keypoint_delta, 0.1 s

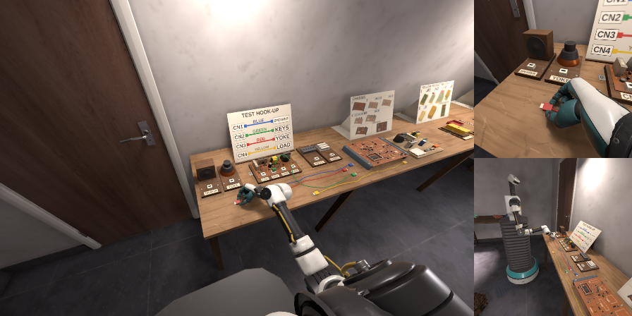R 18 679 421, -58 79 -22, -36 0 93, 3, tips 15 34 124, 16 62 125, 6 43 71, -10 40 63, -21 39 57. Base. Head -20 42. Camera 694, 0 68 73, 100 0 0

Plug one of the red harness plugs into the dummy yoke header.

R500494501498501503501501495t501513496i502488496m500500498r500500498l501501497 B500500500
